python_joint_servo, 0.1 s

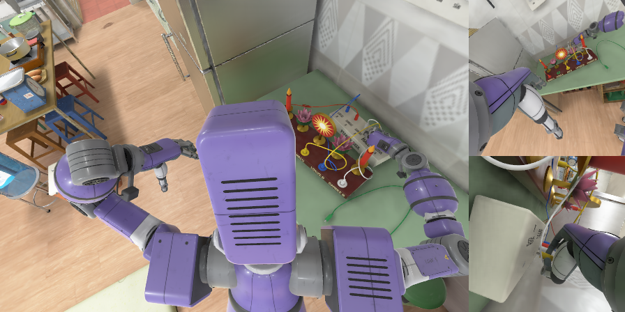R joints 41 62 -16 83 122 -22 -137, 617 -440 89, 88 -29 -37, 32 95 3, 1, tips 16 35 106, 18 57 108, 7 45 63, -10 43 56. L joints 127 67 -22 130 124 -111 42, 267 217 429, 0 0 -100, -82 57 0, 96, tips 15 12 123, 21 -106 124, 4 -106 125, -13 -107 122. Torso joints 395. Base. Camera 28 -32 924, 49 19 -85, 8 -98 -17
right.servo_j([0.713, 1.084, -0.275, 1.448, 2.122, -0.390, -2.398])
right.gripper.move(0.001)
right.move_thumb(0.016, 0.035, 0.106)
right.move_index(0.018, 0.057, 0.108)
right.move_middle(0.007, 0.045, 0.063)
right.move_ring(-0.010, 0.043, 0.056)
left.servo_j([2.210, 1.167, -0.386, 2.269, 2.159, -1.936, 0.735])
left.gripper.move(0.096)
left.move_thumb(0.015, 0.012, 0.123)
left.move_index(0.021, -0.106, 0.124)
left.move_middle(0.004, -0.106, 0.125)
left.move_ring(-0.013, -0.107, 0.122)
torso.move(0.395)
base.move(0.000, 0.000, 0.000)

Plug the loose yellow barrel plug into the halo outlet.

right.servo_j([0.723, 1.120, -0.287, 1.476, 2.111, -0.379, -2.347])
right.gripper.move(0.000)
right.move_thumb(0.019, 0.051, 0.097)
right.move_index(0.022, 0.041, 0.098)
